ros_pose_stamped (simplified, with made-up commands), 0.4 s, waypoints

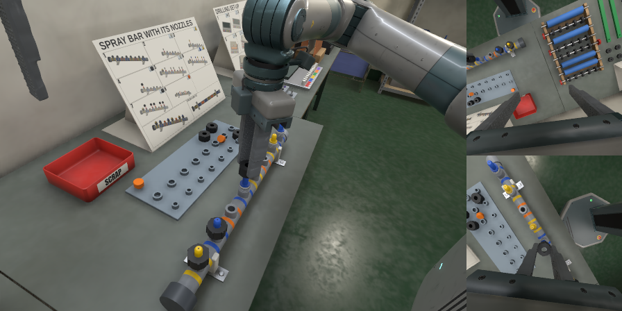R 446 -108 139, -1 0 -100, -89 46 1, 33. L 594 221 319, 0 0 -100, 0 100 0, 128. Base. Camera 243 244 470, 45 -65 -61, -77 -63 10
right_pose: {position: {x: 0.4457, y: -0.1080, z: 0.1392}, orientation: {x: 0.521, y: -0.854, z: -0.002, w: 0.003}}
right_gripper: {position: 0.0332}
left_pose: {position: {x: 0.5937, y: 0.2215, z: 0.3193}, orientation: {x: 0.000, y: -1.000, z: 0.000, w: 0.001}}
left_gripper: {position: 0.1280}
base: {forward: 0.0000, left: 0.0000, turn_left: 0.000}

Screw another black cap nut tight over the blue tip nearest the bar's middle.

right_pose: {position: {x: 0.4457, y: -0.1081, z: 0.1133}, orientation: {x: 0.520, y: -0.854, z: -0.001, w: 0.001}}
right_gripper: {position: 0.0000}
left_pose: {position: {x: 0.5939, y: 0.2216, z: 0.3191}, orientation: {x: 0.000, y: -1.000, z: 0.000, w: 0.001}}
base: {forward: 0.0002, left: -0.0003, turn_left: 0.000}
